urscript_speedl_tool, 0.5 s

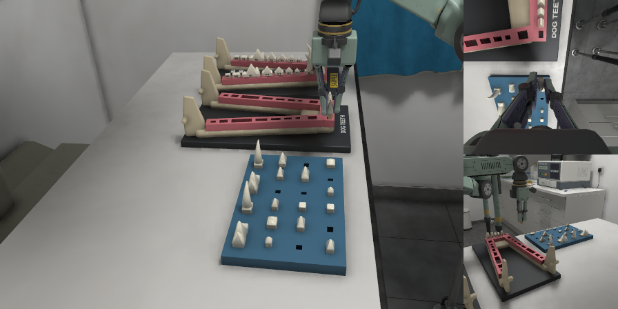R 178 406 848, 0 100 0, 98 0 -19, 12. Camera 538, -4 52 85, 100 7 0

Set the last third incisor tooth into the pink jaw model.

speedl(in_tool([0.147, -0.002, 0.022, 0.00, 0.00, 0.00]), a=5)
rq_move(237)
